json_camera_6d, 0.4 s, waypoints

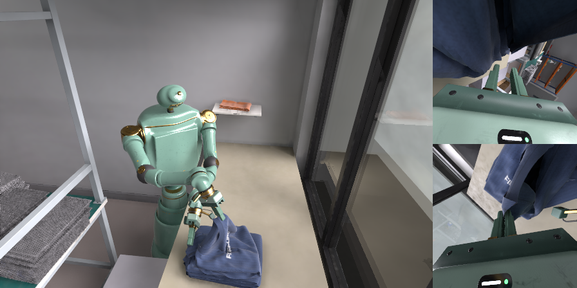R 22 323 1128, 46 87 20, -63 16 76, 3. L -120 455 1186, -13 89 -44, -8 -45 -89, 24. Base. Camera 1877, 1 -88 -47
{"right": {"position": [0.022, 0.323, 1.128], "rotation": [-0.625, 0.473, -0.621, -0.630, 0.163, 0.759], "gripper": 0.003}, "left": {"position": [-0.120, 0.455, 1.186], "rotation": [0.988, 0.077, -0.133, -0.085, -0.447, -0.890], "gripper": 0.024}, "base": [0.000, 0.000, 0.000]}

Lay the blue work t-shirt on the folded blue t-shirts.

{"right": {"position": [0.022, 0.322, 1.128], "rotation": [-0.626, 0.472, -0.621, -0.630, 0.164, 0.759], "gripper": 0.000}, "left": {"position": [-0.116, 0.415, 1.198], "rotation": [0.988, 0.078, -0.132, -0.085, -0.439, -0.894], "gripper": 0.037}, "base": [0.000, 0.000, 0.000]}
